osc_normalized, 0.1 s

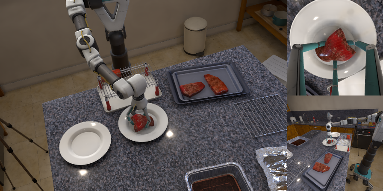R 686 59 19, 0 0 -100, -86 -52 0, 69, tips 0 -39 199, 36 22 199, -36 21 199. Base. Camera 1656 3 1258, -68 6 -73, 16 98 -7

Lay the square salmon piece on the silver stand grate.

[0.001, 0.002, 0.011, 0.000, 0.000, 0.000, 0.36, 0.000, -0.013, 0.001, 0.018, 0.010, 0.003, -0.021, 0.012, 0.003, 0.000, 0.000, 0.000]
